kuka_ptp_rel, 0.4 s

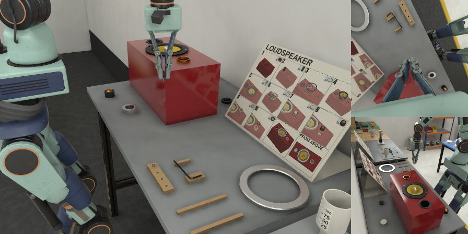R joints 34 13 7 125 -4 41 -97, 362 -175 235, 0 -2 -100, -96 29 -1, 6. Torso joints 396. Base. Camera 16 -979 549, 38 80 -47, 90 -43 0

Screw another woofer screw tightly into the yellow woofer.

PTP_REL {A1 -5.68, A2 -0.78, A3 7.56, A4 -4.18, A5 -1.20, A6 5.41, A7 -10.34}
GRIP(0.3)
